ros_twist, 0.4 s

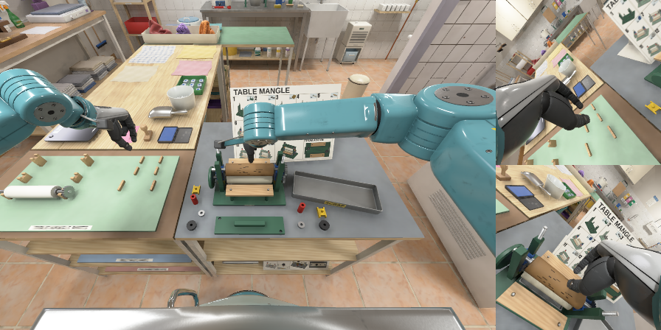R 502 -10 181, -1 0 -100, 100 0 -1, 7, tips 15 31 124, 15 63 125, 7 43 74. L 498 331 240, 0 0 -100, -100 2 0, 7, tips 15 -31 125, 15 -63 125, 7 -43 74. Base. Head 0 50. Camera 116 0 595, 64 0 -77, 0 -100 0

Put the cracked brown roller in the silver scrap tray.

right_twist: {linear: {x: 0.000, y: 0.000, z: -0.010}, angular: {x: 0.00, y: 0.00, z: 0.00}}
right_gripper: {position: 0.007}
right_thumb: {thumb_x: 0.000, thumb_y: 0.000, thumb_z: 0.000}
right_index: {index_x: 0.000, index_y: 0.000, index_z: 0.000}
right_middle: {middle_x: 0.000, middle_y: 0.000, middle_z: 0.000}
left_twist: {linear: {x: 0.000, y: 0.003, z: 0.005}, angular: {x: -0.01, y: 0.02, z: 0.04}}
left_gripper: {position: 0.008}
left_thumb: {thumb_x: 0.000, thumb_y: 0.000, thumb_z: 0.000}
left_index: {index_x: 0.000, index_y: 0.000, index_z: 0.000}
left_middle: {middle_x: 0.000, middle_y: 0.000, middle_z: 0.000}
cmd_vel: {linear: {x: 0.000, y: 0.000}, angular: {z: 0.000}}
head: {pan: 0.00, tilt: 0.00}
